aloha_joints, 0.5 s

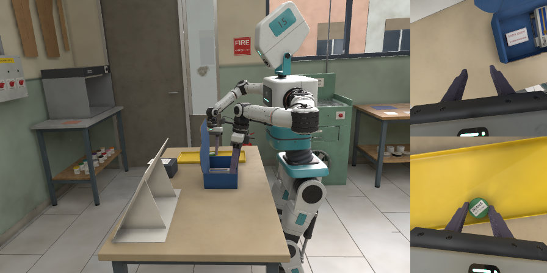R joints 90 65 -115 104 -91 57 -30, 435 -311 820, 7 16 -98, 93 -37 0, 53. L joints 88 78 -90 138 -98 82 45, 345 280 947, 17 -5 -99, -26 -97 0, 60. Torso joints 385. Base. Camera 448 1474 1427, 1 -96 -27, -100 0 -5
[1.544, 1.363, -1.573, 2.404, -1.717, 1.433, 0.789, 0.47, 1.567, 1.135, -2.006, 1.816, -1.590, 0.994, -0.530, 0.41, 0.385, 0.000, 0.000, 0.000]

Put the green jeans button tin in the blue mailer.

[1.544, 1.363, -1.573, 2.405, -1.717, 1.433, 0.790, 0.47, 1.670, 1.207, -1.940, 1.883, -1.531, 1.146, -0.545, 0.37, 0.385, 0.000, 0.000, 0.000]
